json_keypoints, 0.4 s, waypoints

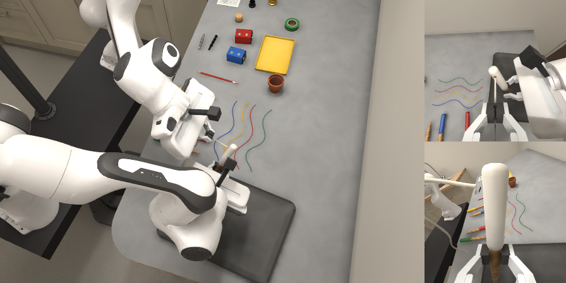R 653 -98 212, -19 91 -37, 91 3 -40, 15. L 616 -64 320, 68 2 -73, 3 -100 0, 2. Camera 846 -472 1124, -23 43 -87, 92 38 -6
{"right": {"points": [675.8, -206.8, 256.1, 636.9, -98.2, 218.9, 668.6, -97.2, 204.9]}, "left": {"points": [534.7, -66.3, 407.8, 616.8, -74.7, 320.0, 616.1, -52.5, 320.0]}}

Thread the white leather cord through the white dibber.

{"right": {"points": [676.5, -206.3, 256.3, 643.4, -97.7, 216.1, 661.7, -97.0, 208.0]}, "left": {"points": [546.4, -66.1, 402.4, 628.2, -76.0, 314.2, 627.4, -50.3, 314.2]}}
